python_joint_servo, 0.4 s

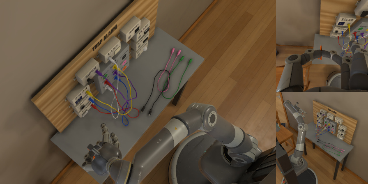R joints -24 42 85 62 136 -124 26, 494 524 364, 67 5 -74, 11 -99 3, 0, tips 0 -12 158, 30 94 177, 0 7 161, -30 94 176. Torso joints 498. Base. Camera 234 574 1490, 26 -28 -92, -70 -71 3
arm.servo_j([-0.412, 0.738, 1.480, 1.083, 2.378, -2.169, 0.458])
arm.gripper.move(0.000)
arm.move_thumb(0.000, -0.012, 0.158)
arm.move_index(0.030, 0.094, 0.177)
arm.move_middle(0.000, 0.007, 0.161)
arm.move_ring(-0.030, 0.094, 0.176)
torso.move(0.498)
base.move(0.000, 0.000, 0.000)

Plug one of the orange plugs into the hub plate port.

arm.move_thumb(0.000, -0.003, 0.153)
arm.move_middle(0.000, -0.008, 0.152)
